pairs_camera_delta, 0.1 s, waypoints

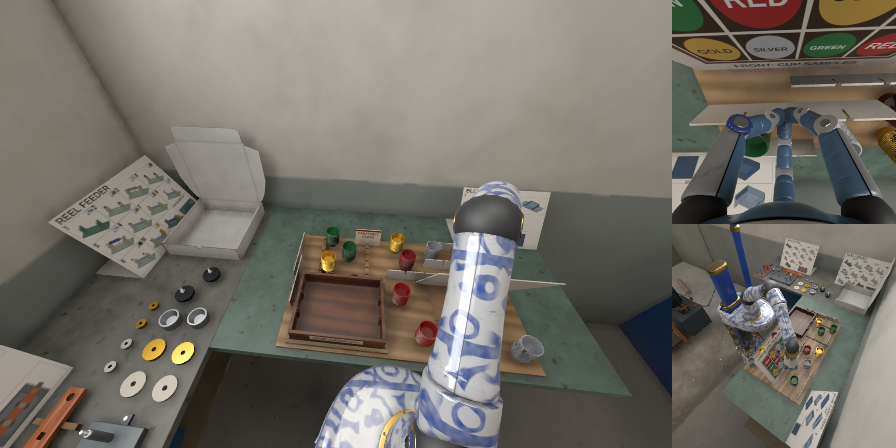R 443 130 808, 0 73 68, -79 -41 45, 0, tips 0 -5 145, 5 3 146, -8 5 146. Base. Camera 1566, 0 -73 -68

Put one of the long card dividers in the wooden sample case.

position x=-49 y=-52 z=-66 rotation rx=-0.1 ry=+0.0 rz=+0.0 grip=+40 thumb thumb_x=+0 thumb_y=+28 thumb_z=-21 index index_x=-33 index_y=-19 index_z=-33 middle middle_x=+34 middle_y=-21 middle_z=-33 | base forward=+0 left=+0 turn_left=+0.0
